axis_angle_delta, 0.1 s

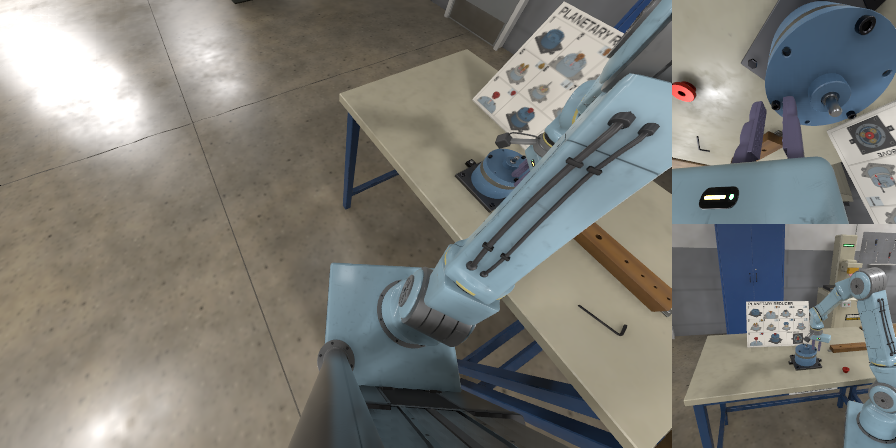R 395 -260 963, 1 0 -100, 100 -8 1, 21. Camera 2 188 1428, 43 3 -90, 6 -100 0

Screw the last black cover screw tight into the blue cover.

position: -0.1 0.4 0.0; rotation: 0.00 0.00 1.00 27.7
